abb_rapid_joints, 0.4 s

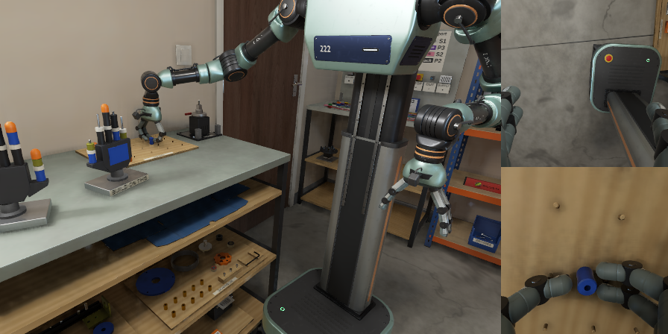R joints 7 54 64 50 -78 48, 409 -653 869, 3 -9 -100, 36 -93 9, 22, tips 0 -20 129, 12 19 131, -12 19 131. L joints -53 15 141 9 -88 102, 151 261 862, 0 0 -100, 0 -100 0, 126, tips 0 75 145, 12 -74 147, -12 -74 147. Torso joints 801. Base. Camera 897 479 1226, -63 -69 -36, -75 66 4
T_ROB_R: MoveAbsJ [6.6,54.3,64.2,50.3,-78.0,48.3], vmax, fine, tool0;
T_ROB_R: g_MoveTo 21.9;
T_ROB_R: Set_thumb [0.0,-20.2,129.2];
T_ROB_R: Set_index [11.5,18.6,130.9];
T_ROB_R: Set_middle [-11.5,18.9,131.0];
T_ROB_L: MoveAbsJ [-52.6,15.0,141.2,9.1,-87.7,101.7], vmax, fine, tool0;
T_ROB_L: g_MoveTo 126.1;
T_ROB_L: Set_thumb [0.0,75.1,145.4];
T_ROB_L: Set_index [11.5,-74.1,146.5];
T_ROB_L: Set_middle [-11.5,-74.1,146.5];
Set_torso [801.0];
Set_base [0.0,0.0,0.0];

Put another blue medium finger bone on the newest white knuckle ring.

T_ROB_R: MoveAbsJ [6.3,54.5,64.4,50.6,-77.9,48.5], vmax, fine, tool0;
T_ROB_R: g_MoveTo 7.1;
T_ROB_R: Set_thumb [0.0,-12.6,130.0];
T_ROB_R: Set_index [11.5,10.5,130.9];
T_ROB_R: Set_middle [-11.5,9.8,131.1];
